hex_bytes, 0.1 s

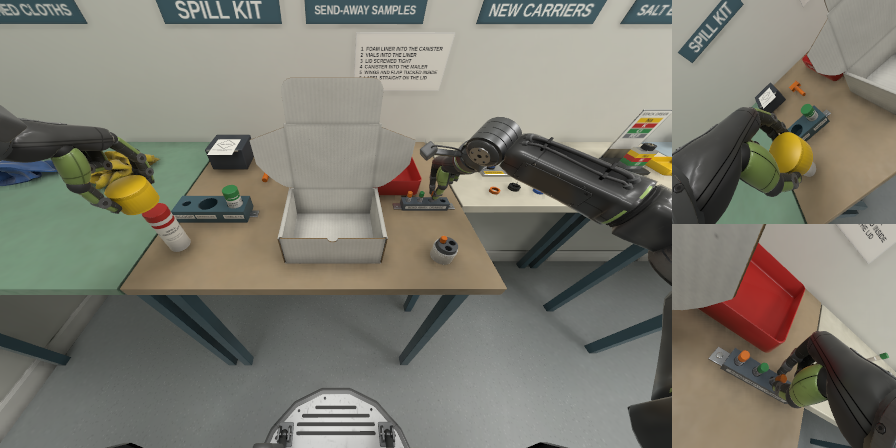R 264 388 491, 1 100 0, 1 0 100, 1, tips 15 35 124, 16 57 125, 7 44 68, -10 40 60, -21 40 54. L -335 230 297, 2 99 10, -16 10 -98, 50, tips 15 -14 124, 24 -80 125, 6 -78 125, -10 -43 56, -22 -42 51. Base. Head 0 46. Camera 1259, 0 72 69, 100 0 0

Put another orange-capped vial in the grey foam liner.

8028007E8800800800FFF80B80D7FC80C7EF800800800800800800800800800800800800800800800800A30800800800800800800800800800800800800800800800800800800800800
